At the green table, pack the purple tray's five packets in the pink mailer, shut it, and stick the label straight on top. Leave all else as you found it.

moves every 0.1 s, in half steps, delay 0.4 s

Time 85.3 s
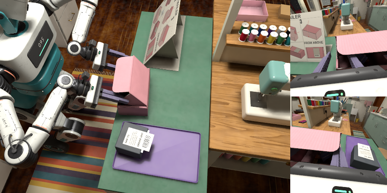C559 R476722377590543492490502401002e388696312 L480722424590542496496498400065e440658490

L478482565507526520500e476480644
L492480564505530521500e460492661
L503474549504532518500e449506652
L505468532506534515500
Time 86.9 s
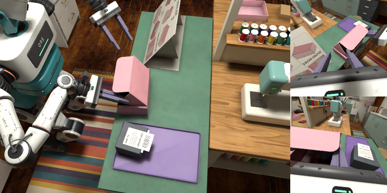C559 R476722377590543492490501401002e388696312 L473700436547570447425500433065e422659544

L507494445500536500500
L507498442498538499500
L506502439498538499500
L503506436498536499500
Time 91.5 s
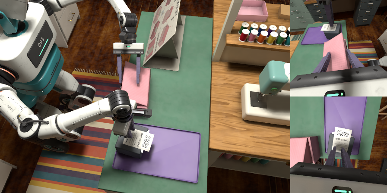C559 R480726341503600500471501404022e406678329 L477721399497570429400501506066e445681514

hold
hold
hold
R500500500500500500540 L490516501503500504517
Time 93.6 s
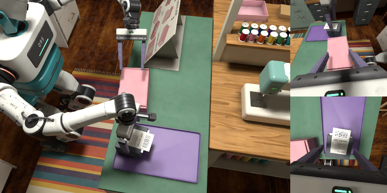C559 R480729339500600500470500405127e408679331 L481712414496571429400500506084e442679522

R500546500500500500500
R500540500
R500524500
hold
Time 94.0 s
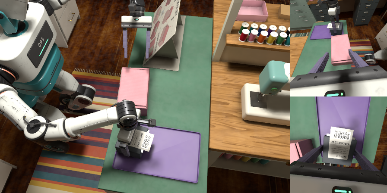C559 R480740339500600500469500405127e407684329 L486706423496571429400500506084e441677525

R500500500
hold
hold
R500500500500500500460
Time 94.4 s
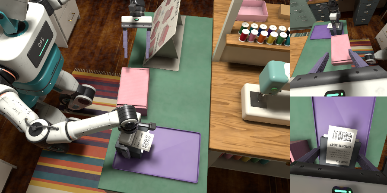C559 R480747339500600500469500405127e407688328 L486706422496571430400500506084e441676525

R500500500500500500460
R500500500500500500460
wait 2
R500500500500500500490
R500500500500500500490
R500500500500500500490
R502496501
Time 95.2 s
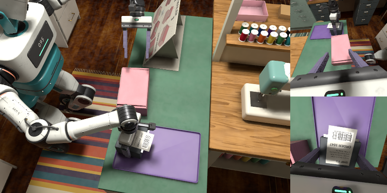C559 R480747339500600500469500405119e406688328 L486706422496571430400500506084e441676525

R504492500
R509484500500504500500
R516478500500512500500
R521474500500522500500
R518474501498530499500
R512478502498542499500
R506482501499558497500
R500484500501570498500
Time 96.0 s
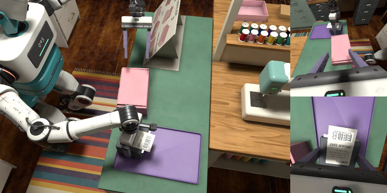C559 R482747339499600500465500406119e408688329 L486707422495571430400500506084e441676525

R497484501500580500500
R499486502500586500500
R498486504500590500500
R496486503500590500500
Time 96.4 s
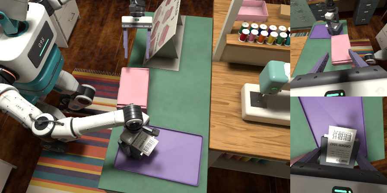C559 R485746339500600500437500422119e410687333 L486706422495571430400500506084e441676525

R497488501500588500500
R500488500500582500500
R499488502500572500500
R497488501500558500500
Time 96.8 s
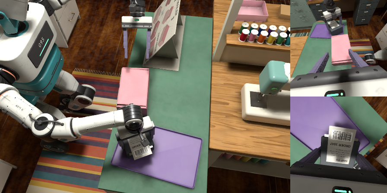C559 R485745339500600500403500476119e410687333 L486706422495571430400500506084e441676525

R497492501500544500500
R497496501500530500500
R499504502500518500500
R499508502500510500500 L499500502
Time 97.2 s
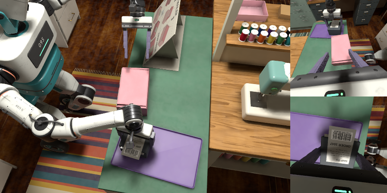C559 R485745339500600500407500536119e410687333 L486706422495571430400500506084e441676525

R499514502
hold
hold
R498516499500508500510
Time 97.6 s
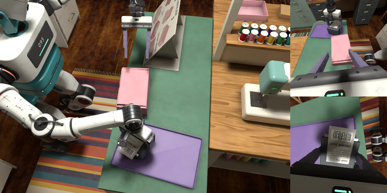C559 R485745339500600500417500556120e410687333 L486706422496571430400500506084e441676525

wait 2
R500514500
R500488500
R500456500
R500430500
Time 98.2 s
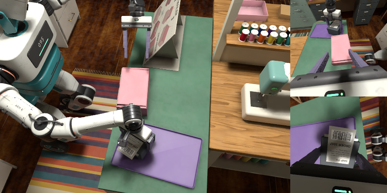C559 R485745339500600500418500557122e410687333 L486706423496571429400500506084e441676525

R500418500
R496426498499494497500
R495446493501482489500e477472476
R492468486502474483500
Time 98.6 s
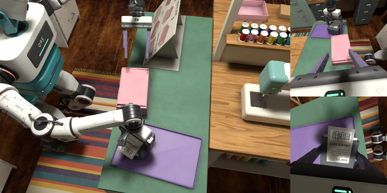C559 R485743339500600500419500559128e410686333 L486706422496571430400500506084e441676525

R489482483504470480500
R487490482504470480500
R485496481504470480500
R485496482504468480500
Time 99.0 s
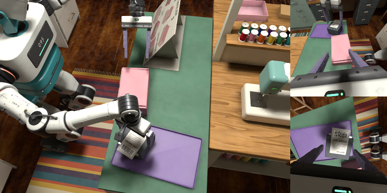C559 R484728338504600501416503554128e409678333 L486706423496571429400500506084e441676525

R483498481506468481500
R484498480506470481500
R485498478504470480500
R484496480504468480500
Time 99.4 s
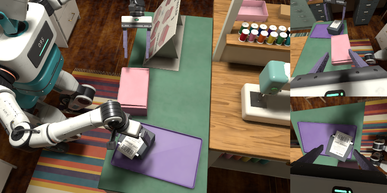C559 R482725334519598506407516534128e398680320 L486706422495571429400500506084e441676525

R485496478504468480500
R485498478504470480500
R485496478504470480500
R485496478503468481500
